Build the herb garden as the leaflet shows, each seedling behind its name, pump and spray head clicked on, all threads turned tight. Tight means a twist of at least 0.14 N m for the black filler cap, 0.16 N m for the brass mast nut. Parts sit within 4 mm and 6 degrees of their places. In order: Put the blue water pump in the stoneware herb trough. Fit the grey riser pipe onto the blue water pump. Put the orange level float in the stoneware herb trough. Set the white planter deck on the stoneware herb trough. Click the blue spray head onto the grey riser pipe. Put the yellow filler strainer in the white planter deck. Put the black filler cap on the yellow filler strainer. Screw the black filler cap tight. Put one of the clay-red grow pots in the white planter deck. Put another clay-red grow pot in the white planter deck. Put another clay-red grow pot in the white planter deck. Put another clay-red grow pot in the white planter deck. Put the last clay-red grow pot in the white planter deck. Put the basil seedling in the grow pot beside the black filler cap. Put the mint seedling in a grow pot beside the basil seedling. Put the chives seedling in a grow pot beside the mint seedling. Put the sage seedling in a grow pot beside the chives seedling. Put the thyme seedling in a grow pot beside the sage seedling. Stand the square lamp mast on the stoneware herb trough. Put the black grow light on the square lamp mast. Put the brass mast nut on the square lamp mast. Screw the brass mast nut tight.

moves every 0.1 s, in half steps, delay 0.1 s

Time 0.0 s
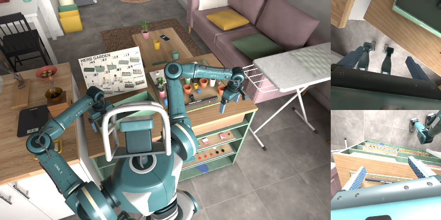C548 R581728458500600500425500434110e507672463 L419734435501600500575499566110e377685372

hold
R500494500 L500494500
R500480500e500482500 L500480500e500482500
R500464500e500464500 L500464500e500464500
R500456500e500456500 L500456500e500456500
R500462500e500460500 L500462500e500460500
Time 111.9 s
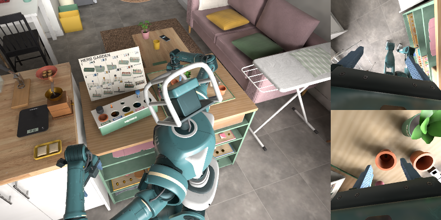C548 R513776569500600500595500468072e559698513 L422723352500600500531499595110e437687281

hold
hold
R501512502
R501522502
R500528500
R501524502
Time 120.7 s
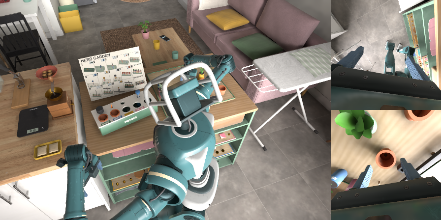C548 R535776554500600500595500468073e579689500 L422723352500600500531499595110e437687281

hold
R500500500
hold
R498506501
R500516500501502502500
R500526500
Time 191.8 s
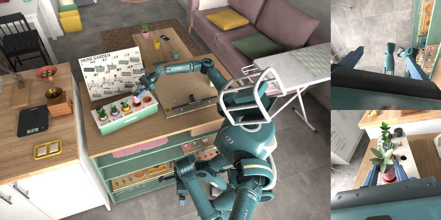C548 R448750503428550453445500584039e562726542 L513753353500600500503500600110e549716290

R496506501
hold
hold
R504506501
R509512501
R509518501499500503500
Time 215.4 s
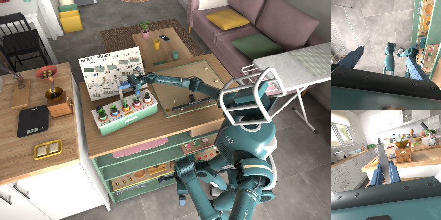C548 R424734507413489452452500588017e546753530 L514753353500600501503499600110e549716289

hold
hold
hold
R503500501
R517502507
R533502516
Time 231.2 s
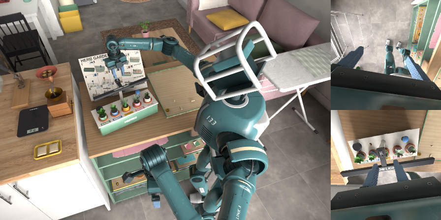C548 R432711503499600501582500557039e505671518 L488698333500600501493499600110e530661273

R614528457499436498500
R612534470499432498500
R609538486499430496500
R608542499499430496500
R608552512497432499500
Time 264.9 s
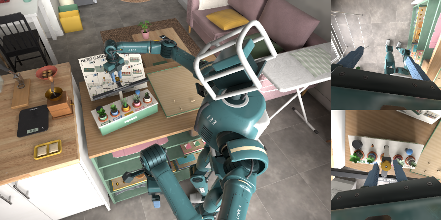C548 R426719507497600503548499588036e502674515 L488698333500600501493499600110e530661273

R500500500501390497500
R500500500501388497500
R500500500502388499500
R500500500502388499500
R500500500504390499500e500494500
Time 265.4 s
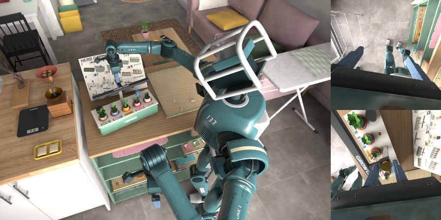C548 R426719507497600502449496586036e502674515 L488698333500600501493499600110e530661273

R500500500504388499500
R500500500502388499500
R500500500501390497500
R500500500503390497500
R500500500504390499500
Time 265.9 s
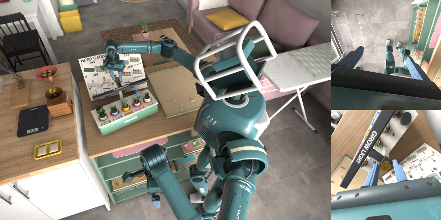C548 R426719507497600503400497500036e502674515 L488698333500600501493499600110e530661273

R500500500502390499500
R500500500501388497500
R500500500501388497500
R500500500502396499500e503492501
R500500500502434499500
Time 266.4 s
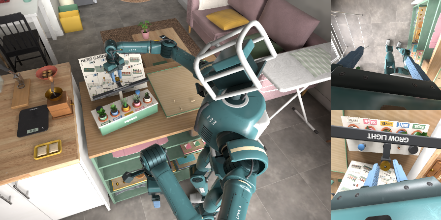C548 R426720507497600502447500415036e502673515 L488698333500600501493499600110e530662273

R500498500502476499500
hold
R500500500500500500464
hold
hold
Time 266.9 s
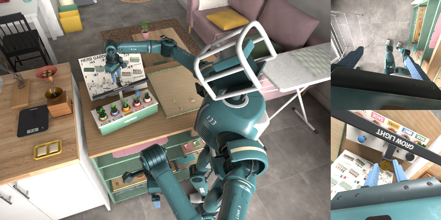C548 R426719507497600502457501410026e502673515 L488698333500600501493499600110e530662273

hold
hold
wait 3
R500500500498546501500
R500500500498592501500
R500500500498610501500
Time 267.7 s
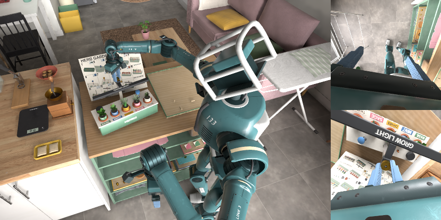C548 R426719507497600502437500422023e502673515 L488698333500600501493499600110e530662273

R500500500496610501500
R500500500497610503500
R499500498497610503500
R497500499497610503500
R497500499497610503500
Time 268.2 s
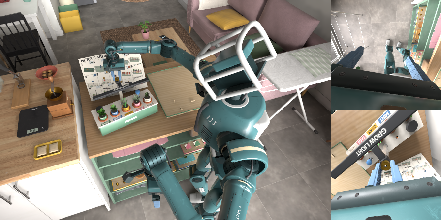C548 R426719507497600503401497513023e502674515 L488698333500600501493499600110e530662273

R498500501499610503500
R500500500499610503500
R500500500499612503500
R500500500499610503500e503496501
R500500500497610503500
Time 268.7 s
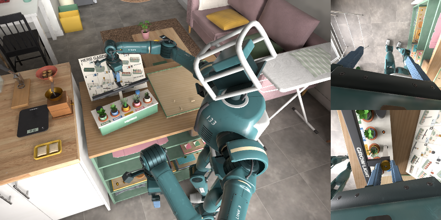C548 R426719507497600503451496587023e502674515 L488698333500600501493499600110e530662273

R500500500497612503500
R500500500497610503500
R500500500498610501500
R500500500496610501500
R499500498496610501500
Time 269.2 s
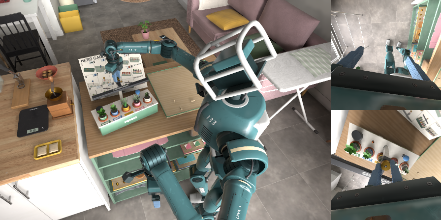C548 R426719507497600503558499582023e502674515 L488698333500600501493500600110e530662273

R499500498496610501500
R499500498497608503500e503492501
R500500500497592503500
R500500500497576503500
R500500500499568503500
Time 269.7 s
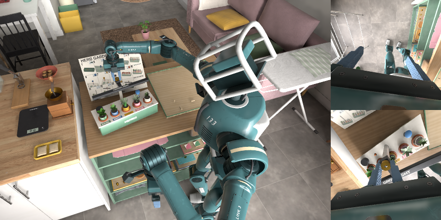C548 R426719507497600502600503502023e502674515 L488698333500600501493499600110e530662273

R500500500499562503500
R500500500498540501500
hold
hold
R499500498500492500500
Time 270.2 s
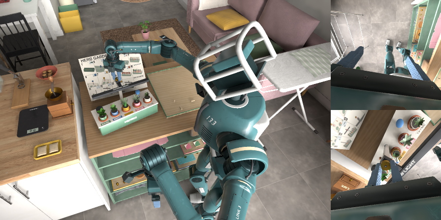C548 R426719507497600502595503468023e502674515 L488698333500600501493500600110e530662273

R497500499500484500500
R496500506500488500500
R491500511
R490500514501498502500
R492500513
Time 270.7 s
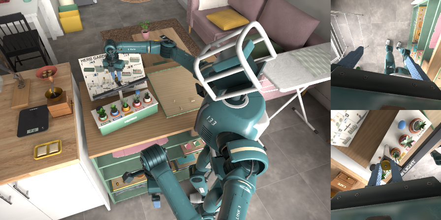C548 R425719508498600501597502475023e500674514 L488698333500600501493499600110e530662273

hold
hold
R499500498
R502500493
R504500492
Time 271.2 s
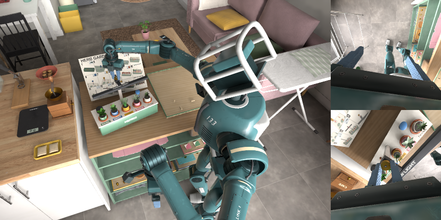C548 R424719509498600502597503475023e501674514 L488698333500600501493499600110e530662273

R504500492
hold
hold
hold
R500498500500500500518
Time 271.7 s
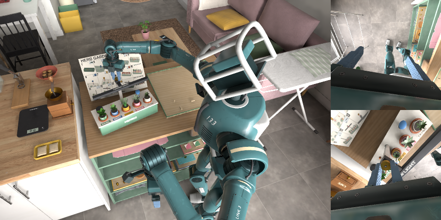C548 R425719508497600502597504476023e501674515 L488698333500600501493499600110e530662273

hold
hold
hold
hold
hold
R500492500
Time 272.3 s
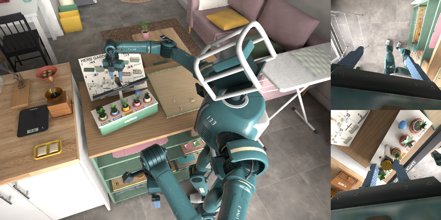C548 R425719508497600502597504476041e501674515 L488698333500600501493499600110e530662273

R499476498
R513458495
R540446493
R569452491
R591472488
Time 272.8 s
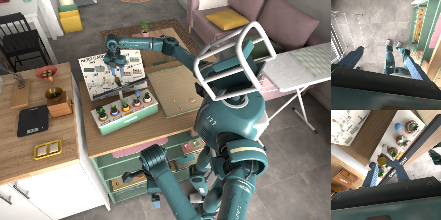C548 R433709506496600503597504476041e507671519 L488698333500600501493499600110e530662273

R600488485
R599496485
R582500487
R560500490
R536500494
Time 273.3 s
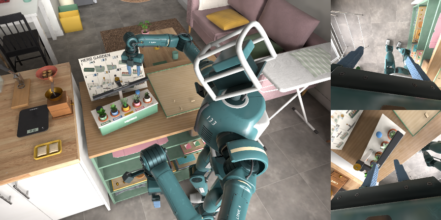C548 R454707503496600502597505476041e523673528 L488698333500600501493499600110e530662273

hold
hold
R500502500
hold
hold
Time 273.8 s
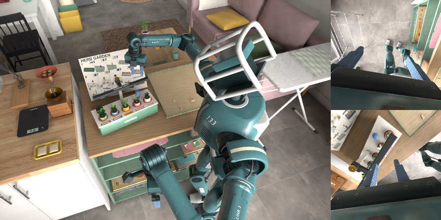C548 R457707503497600502597504475041e526673530 L488698333500600501493499600110e530662273

hold
hold
hold
hold
hold
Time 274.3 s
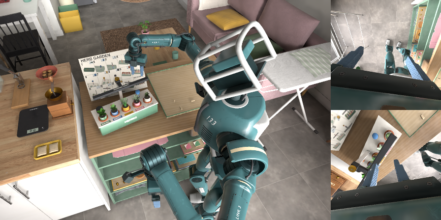C548 R457707503497600502597504475041e526673530 L488698333500600501493499600110e530662273

hold
hold
hold
hold
hold
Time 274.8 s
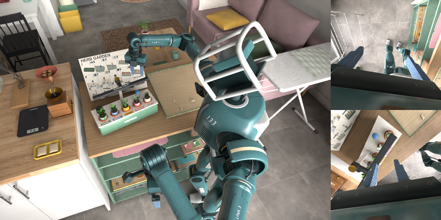C548 R457707503497600502597504475041e526673530 L488698333500600501493499600110e530662273

done
